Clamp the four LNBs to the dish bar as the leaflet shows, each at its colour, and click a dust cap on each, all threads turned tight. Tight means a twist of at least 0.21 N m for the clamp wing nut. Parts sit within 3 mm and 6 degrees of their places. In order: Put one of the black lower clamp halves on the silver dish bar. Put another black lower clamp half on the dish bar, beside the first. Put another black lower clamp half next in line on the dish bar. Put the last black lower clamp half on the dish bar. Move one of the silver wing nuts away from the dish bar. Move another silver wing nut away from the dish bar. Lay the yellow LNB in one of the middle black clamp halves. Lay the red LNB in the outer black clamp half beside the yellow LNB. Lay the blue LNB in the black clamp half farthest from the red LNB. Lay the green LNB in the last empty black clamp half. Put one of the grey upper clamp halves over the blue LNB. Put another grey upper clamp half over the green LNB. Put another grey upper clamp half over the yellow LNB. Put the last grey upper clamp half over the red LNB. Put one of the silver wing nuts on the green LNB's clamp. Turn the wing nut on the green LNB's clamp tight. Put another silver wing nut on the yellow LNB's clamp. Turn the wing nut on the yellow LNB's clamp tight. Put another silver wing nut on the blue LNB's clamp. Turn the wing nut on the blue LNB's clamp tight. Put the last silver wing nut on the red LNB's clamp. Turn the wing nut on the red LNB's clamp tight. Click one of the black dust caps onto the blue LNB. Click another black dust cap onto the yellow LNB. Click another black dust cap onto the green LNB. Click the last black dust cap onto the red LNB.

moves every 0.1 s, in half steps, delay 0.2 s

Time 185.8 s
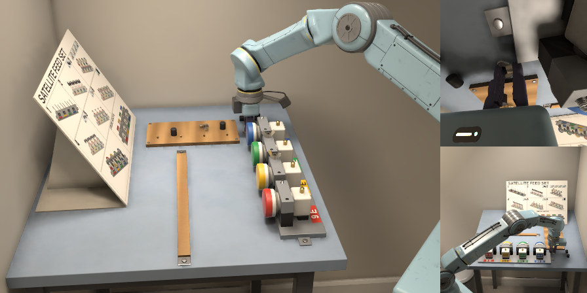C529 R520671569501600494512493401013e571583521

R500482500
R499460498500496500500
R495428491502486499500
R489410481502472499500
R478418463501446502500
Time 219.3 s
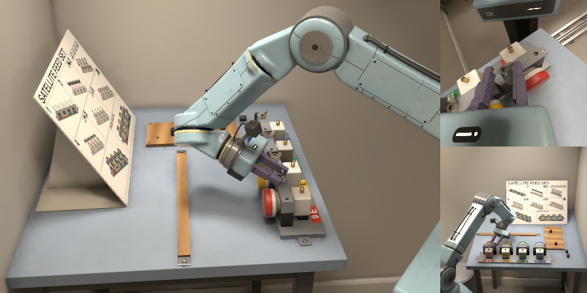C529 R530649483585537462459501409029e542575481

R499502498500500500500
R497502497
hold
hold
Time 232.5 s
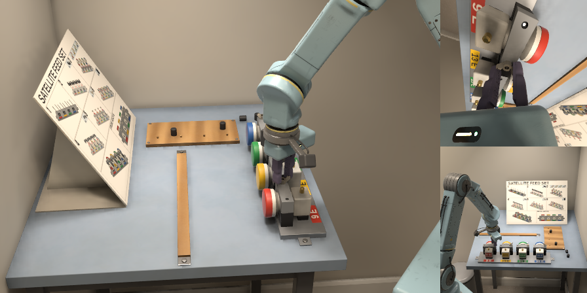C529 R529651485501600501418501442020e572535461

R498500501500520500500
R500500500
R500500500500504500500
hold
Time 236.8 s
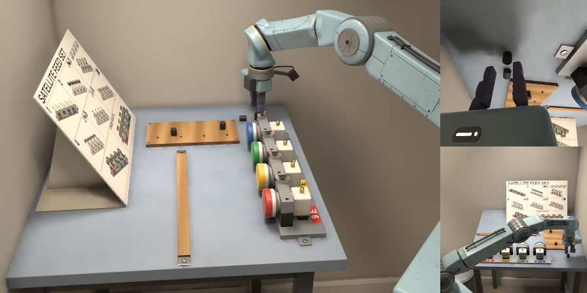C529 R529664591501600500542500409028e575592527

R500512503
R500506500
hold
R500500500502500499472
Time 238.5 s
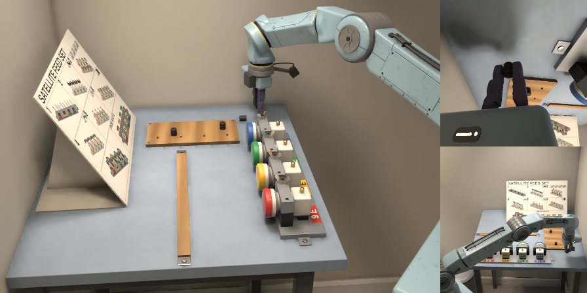C529 R529657590501600501539500408015e575590526

R514448424499542498500
R515476413500546500500
R518494408500550500500
R517504398499556498500
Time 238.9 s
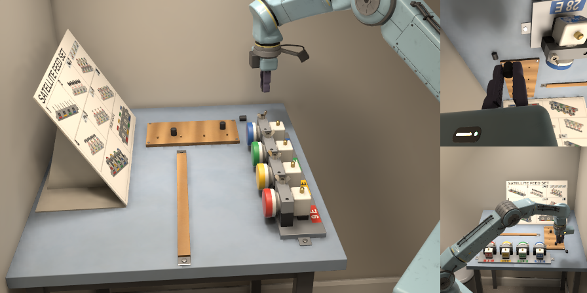C529 R532642576501600501512501401015e578567516

R519514391499560498500
R513526417500544500500
R507536462500520500500
R504530489497508500500
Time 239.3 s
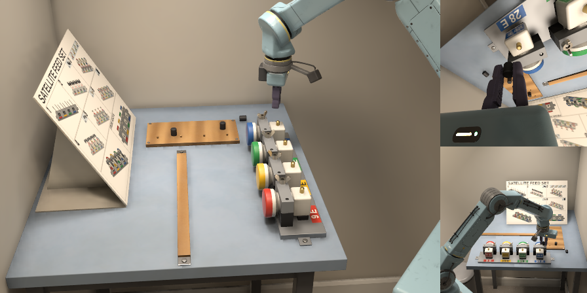C529 R536644553501600501471501404015e580550502

R500512497
hold
hold
R500508500
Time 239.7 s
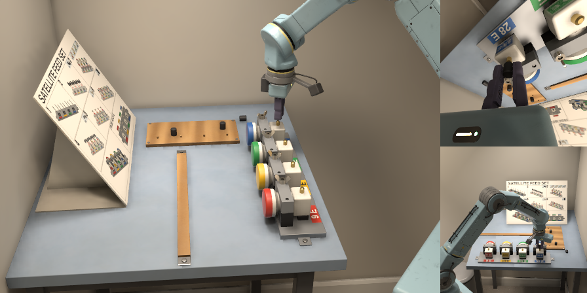C529 R536649550501600500465500406015e579550500

R500516500
R500522500
R500522500
R500522500
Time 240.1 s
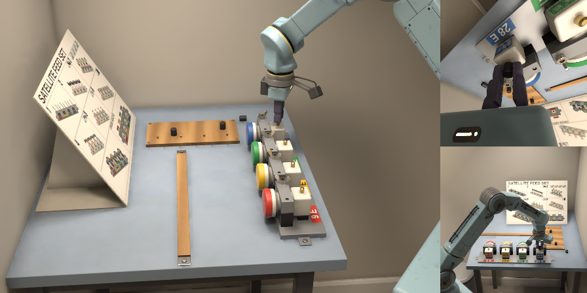C529 R536651550501600500465500406015e578550501

R500516500
R500512500
R500512500500500500500
hold
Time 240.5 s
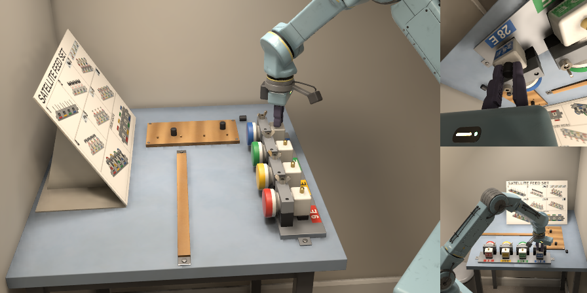C529 R536654551501600501465501406015e577552502

hold
R499504498
R497496500
R497494500
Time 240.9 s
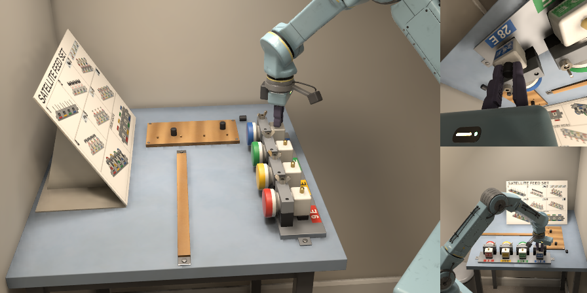C529 R536654551501600501465501406015e577552501

hold
hold
R500500497500500500510
R500502497500500500509
hold
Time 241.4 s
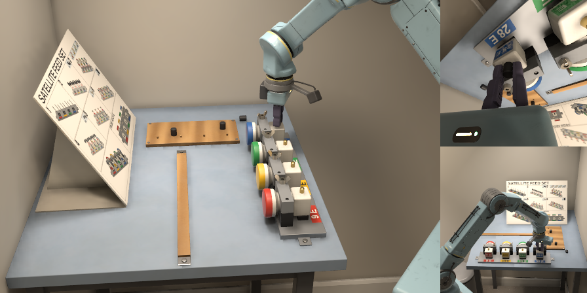C529 R536653551501600501465501406015e577552501

hold
hold
hold
R501478502
R498456510501496504504
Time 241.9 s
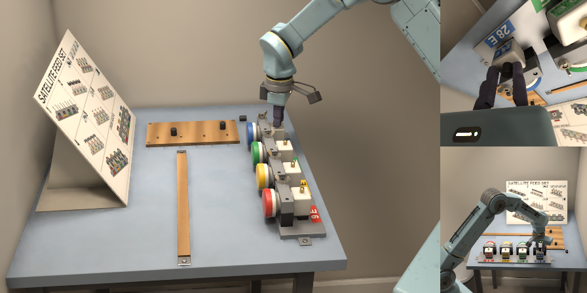C529 R536653550501600501465501406024e577552501

R486442542500486518500
R475444580499476533500
R470464608501470544500
R465490621505466551500
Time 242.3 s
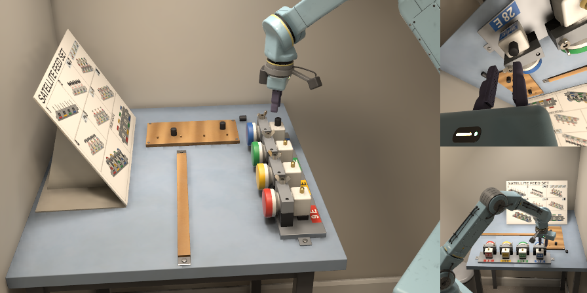C529 R534644557492600500472498404024e581549502

R465522621509468550500
R470552608511472546500
R475586575508482533500
R484606543504490520500
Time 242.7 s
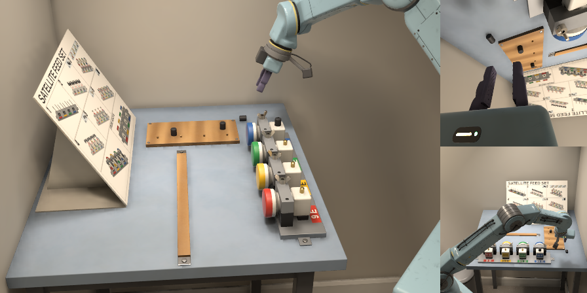C529 R526644581459591498498497400028e593563521

R482586516504496510500
R484554506
R487528501
hold
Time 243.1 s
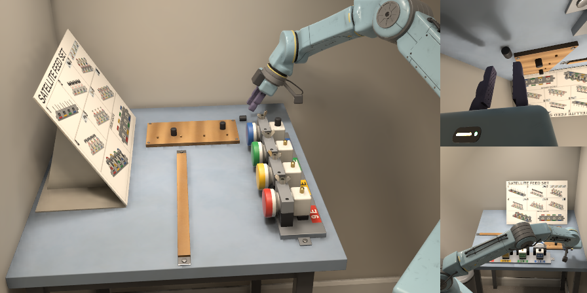C529 R522663589448585497506500400028e596583533

hold
hold
R493514501
R487526501
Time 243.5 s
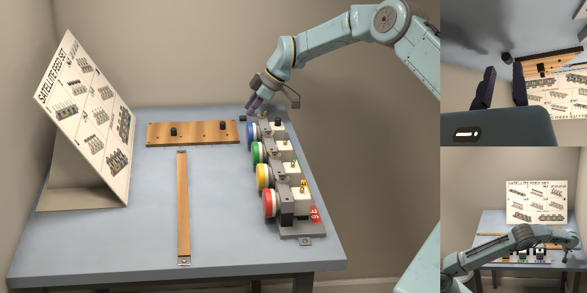C529 R521665589447585498505501400028e595586534

R484526500
R489516502
R494510502
hold
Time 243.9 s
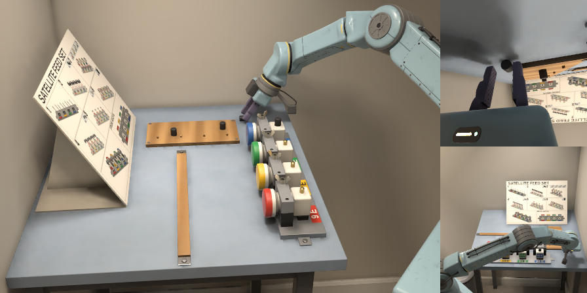C529 R519669589447585498505500400028e593589535

hold
R500500500500500500472
hold
hold
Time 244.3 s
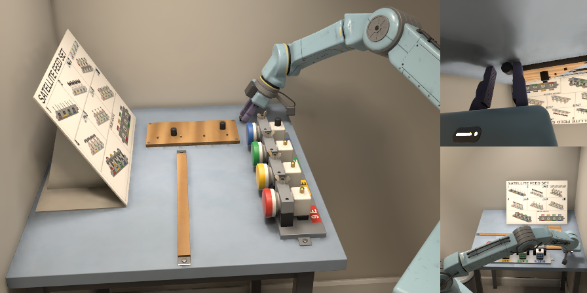C529 R518671590447585498505501400028e592591535

hold
hold
hold
hold
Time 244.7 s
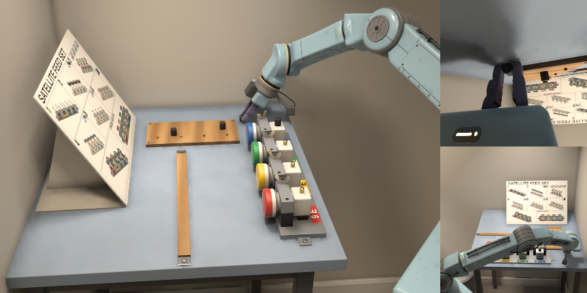C529 R518671590447585498505500400015e592591535

hold
R500480500
R500456497498500501500
R502422493496502501500
R504400486492508499500
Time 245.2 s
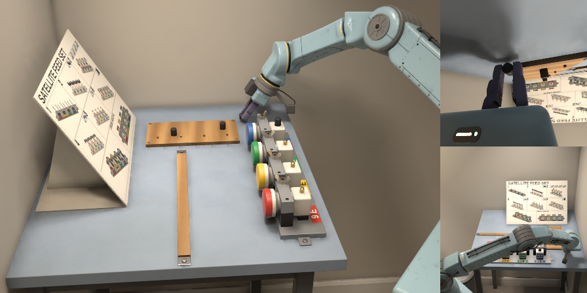C529 R518668590447585498505500400015e592590534

R508388469480516499500
R511398448465526496500
R517430419445542492500
R523466390430556487500
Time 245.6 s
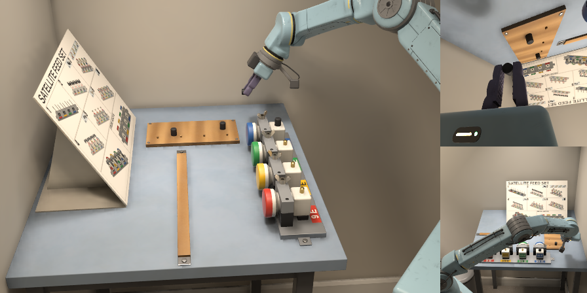C529 R519646585447584493495489401015e594576530

R526490377422562480500
R526498374420562475500
R526500377420558469500
R526498377420556466500
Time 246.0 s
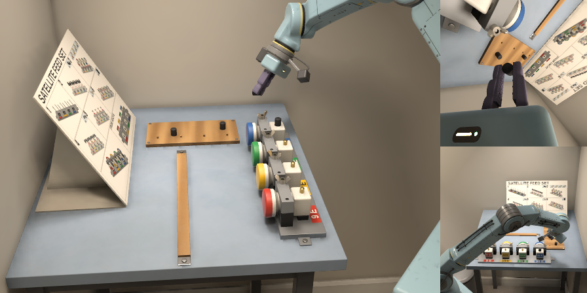C529 R524639561449581473453446430015e597560521

R527498376421556460500
R527498379424552455500
R526500377424550449500
R526504377424548446500
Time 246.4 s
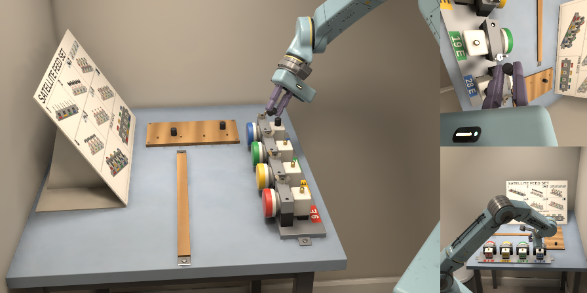C529 R530638534452571449419442495015e596551512

R525520386431542448500
R521538405442532455500
R511548443464518471500
R506544476484508488500
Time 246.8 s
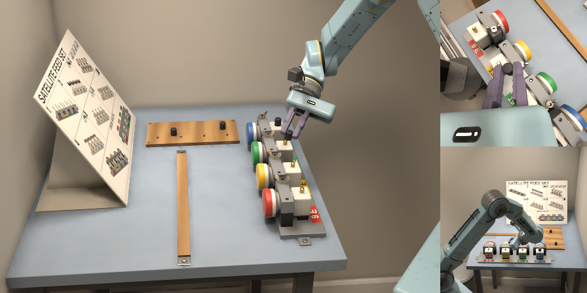C529 R535639511455559433412480542015e592547506

R503526495495502497500
hold
hold
hold
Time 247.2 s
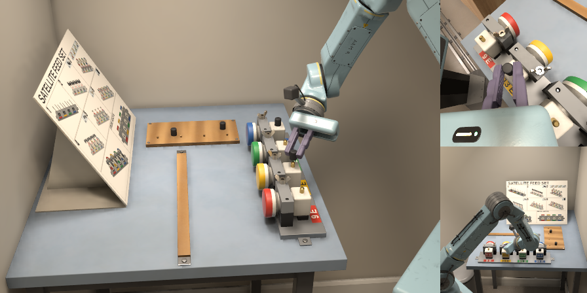C529 R537647504456553427414500552015e588551508

R500508500
R500516500
R500520500
R500520500
R499518498
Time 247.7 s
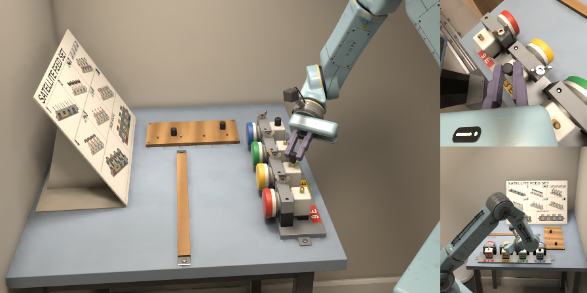C529 R537649504456553427414500552015e588552509

R499514498
R500510497
hold
R499508498502500499500
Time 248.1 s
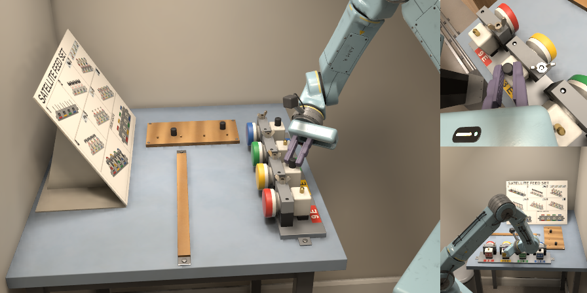C529 R537652503456552427414500552015e587555511

hold
hold
R499502498
R500496500
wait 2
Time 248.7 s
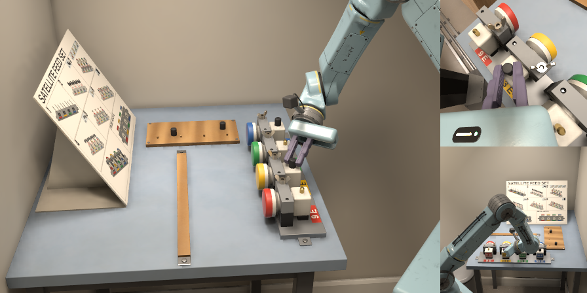C529 R537652503457553427414501552015e587554511

hold
R498500501498500501510
R498502501498500501509
hold
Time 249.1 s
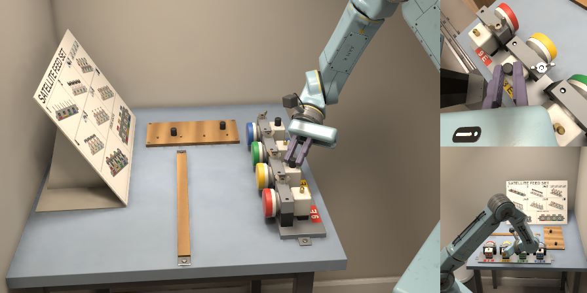C529 R537652503457553427414501552015e587554510

hold
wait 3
R498480501
R494458505506498500504
R470446526525492510500
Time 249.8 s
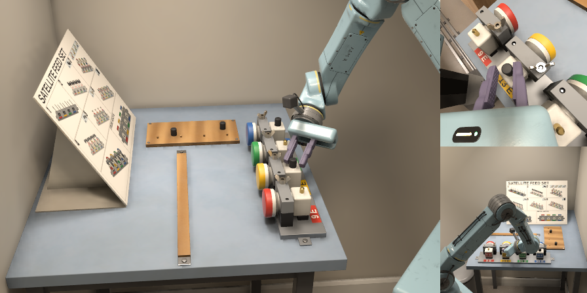C529 R536652504456553427414501552024e587555511

R441448551545486519500
R421470571562478523500
R409492584573470524500
R401502591578466520500
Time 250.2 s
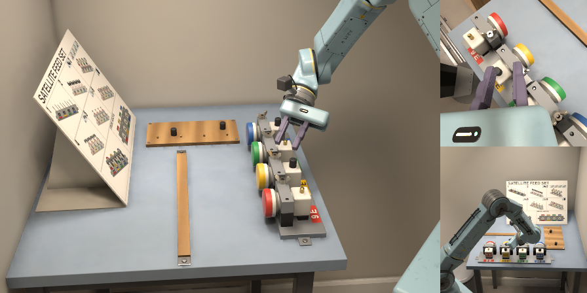C529 R530642510456562435412485545028e587548504

R404506588577464515500
R403506592579462511500
R401506594579460508500
R404504591578458501500
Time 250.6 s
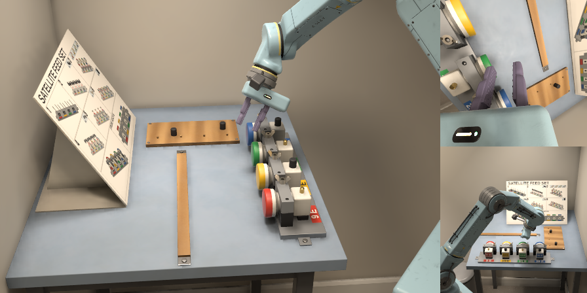C529 R509641529458584466410457504028e578550500

R406504593575458495500
R406518590573458490500
R415538582569462488500
R435570562552472489500
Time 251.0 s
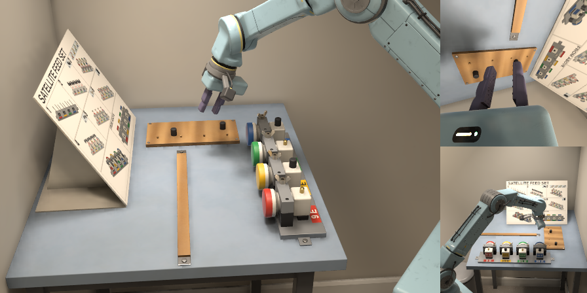C529 R488641550462592505418469451028e563561498

R459592541532484491500
R475582527517492496500
R485554516
R494526508
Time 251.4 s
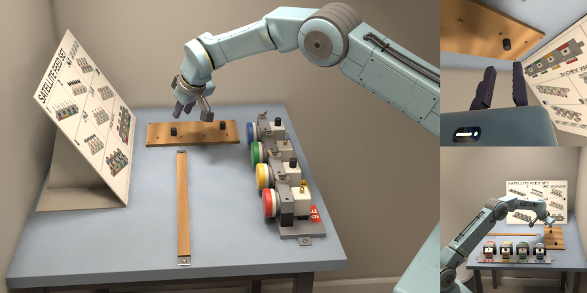C529 R473654563466589531431499427028e549581497

hold
hold
hold
R495514507
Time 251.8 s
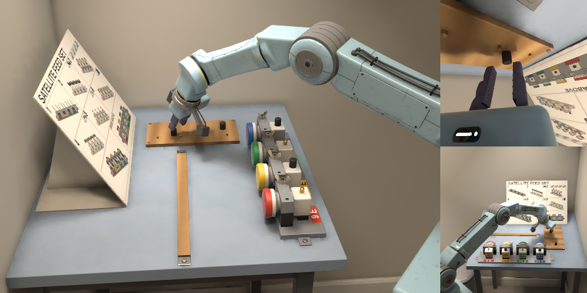C529 R471662565466588534432502426028e546588499

R491526511
R492530512
R495520510
R498510507
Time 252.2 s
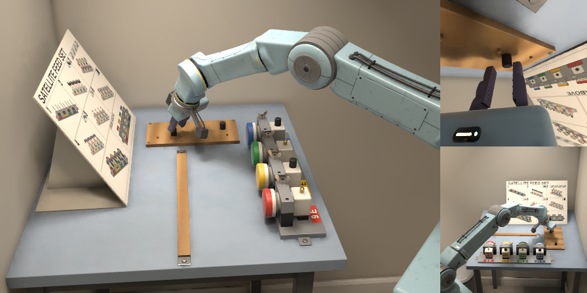C529 R470665567466588534432502426028e546592500

hold
hold
R500500500500500500472
hold
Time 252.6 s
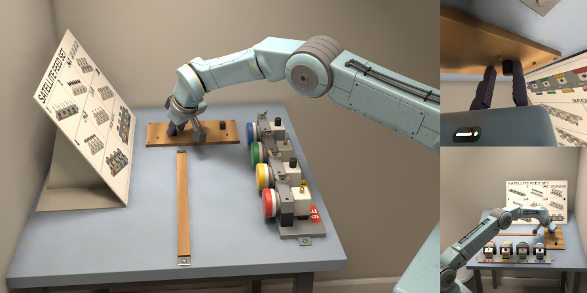C529 R469667568466588534432502427028e545596501

hold
hold
hold
hold
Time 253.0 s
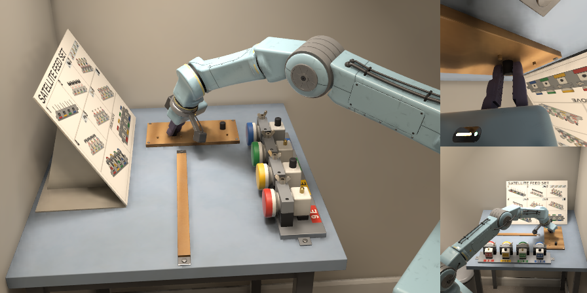C529 R469667568466588534432502427015e545596501

hold
hold
R502482499
R503458497
R510426494
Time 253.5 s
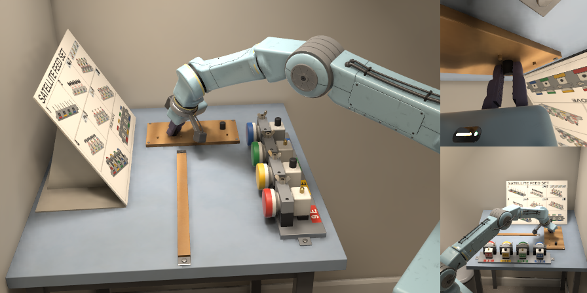C529 R469667568466588534432502427015e545596501

R521408487
R540408476
R556422464
R568452457
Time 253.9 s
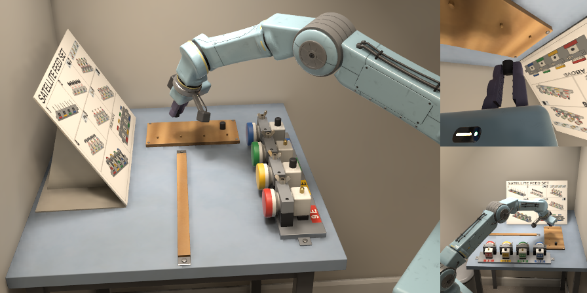C529 R473650566465588534432502427015e548584498

R576480453
R583496449
R595500444
R601500439
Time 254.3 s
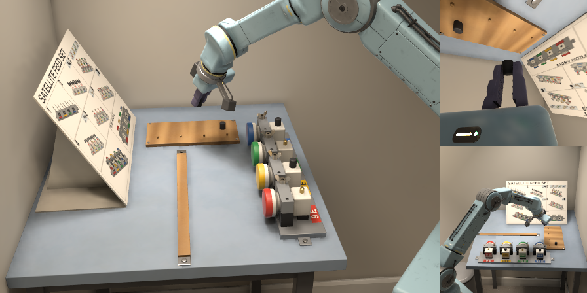C529 R486641558465588534432501427015e558560491

R602500438499498498500
R604502436
R601502439
R599506438
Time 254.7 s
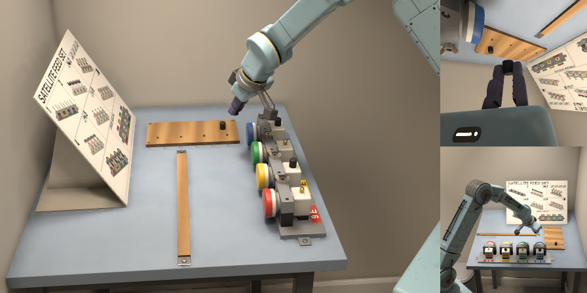C529 R511641543465588533432501426015e571544484

R595514441
R577524454
R546532473
R518530490
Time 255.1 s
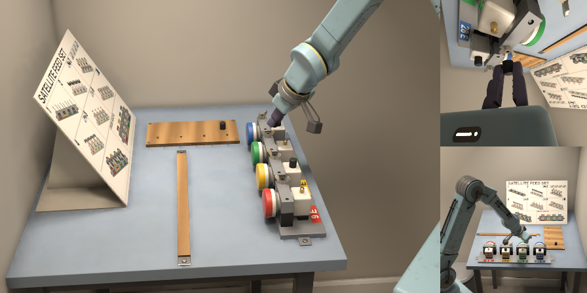C529 R532643529465588533432501426015e585534479

R503518497
R502504499
R500500500
hold
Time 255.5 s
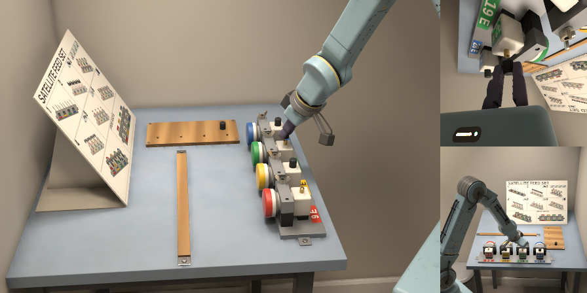C529 R536648527466588533432501426015e586534480

hold
R500506500495500497500
R500514500491500492500
R501520502
R500522500
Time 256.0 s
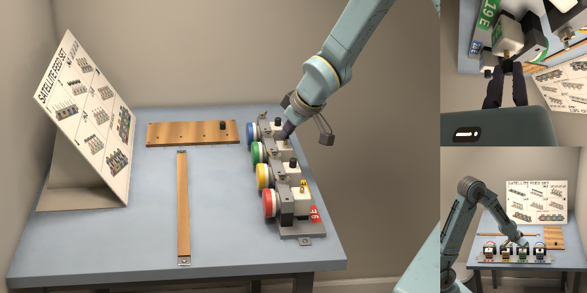C529 R536648527466589531433500426015e586534481

R498522501
R498518501
R498512501499500498500
hold
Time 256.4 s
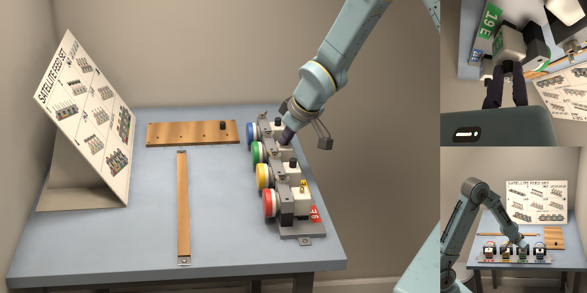C529 R536652527468590529433500426015e583536484

hold
R499504498
R497496497
hold
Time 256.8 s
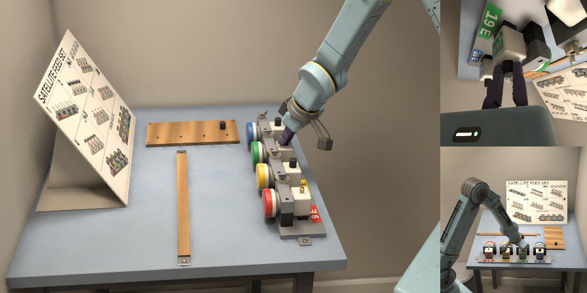C529 R536653527469590529433501426015e583537483

R499496498
hold
hold
R499500498500500500510
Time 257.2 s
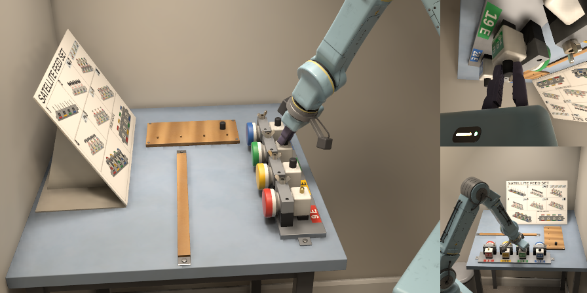C529 R536652527469591529432501426015e583536483

R499504498500500500509
hold
hold
hold
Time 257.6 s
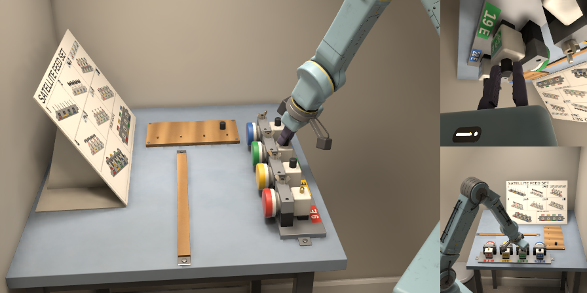C529 R536652527469591529432501426019e582536483

hold
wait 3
R501500502500500500476
hold
hold
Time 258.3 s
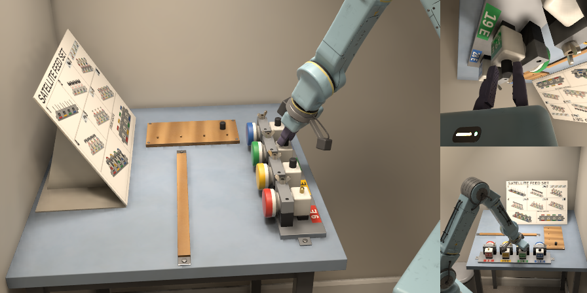C529 R536653527469591529432501426024e583536483

hold
hold
hold
hold
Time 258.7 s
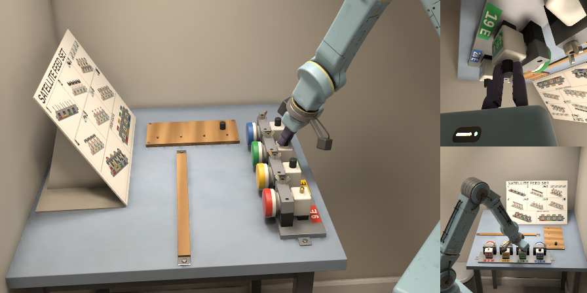C529 R536653527469591529432501426015e583536483

hold
R499498498
R499494498
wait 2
R499500498501500502510
R499502498501500502509
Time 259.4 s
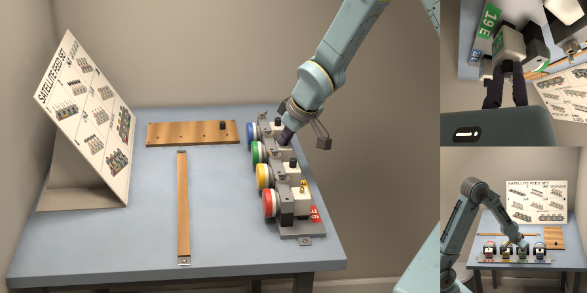C529 R536652527470591529432501426015e582536483

hold
hold
hold
hold
